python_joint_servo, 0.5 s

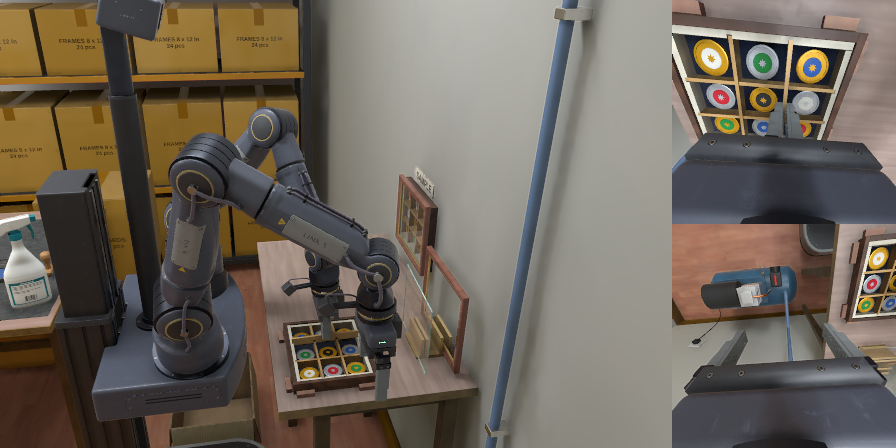R joints -3 12 -25 101 -15 61 -14, 399 -380 202, 0 0 -100, 0 100 0, 110. L joints -38 52 0 106 -29 36 62, 371 -46 46, 3 0 -100, 1 100 0, 4. Torso joints 515. Base. Camera 179 -1153 876, 17 89 -43, 98 -18 1
right.servo_j([-0.054, 0.217, -0.437, 1.765, -0.269, 1.066, -0.250])
right.gripper.move(0.110)
left.servo_j([-0.658, 0.906, -0.004, 1.855, -0.499, 0.637, 1.086])
left.gripper.move(0.004)
torso.move(0.515)
base.move(0.000, 0.000, 0.000)

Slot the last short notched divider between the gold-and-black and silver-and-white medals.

right.servo_j([-0.054, 0.218, -0.437, 1.764, -0.269, 1.066, -0.250])
left.servo_j([-0.667, 0.907, -0.014, 1.861, -0.504, 0.623, 1.094])
left.gripper.move(0.000)
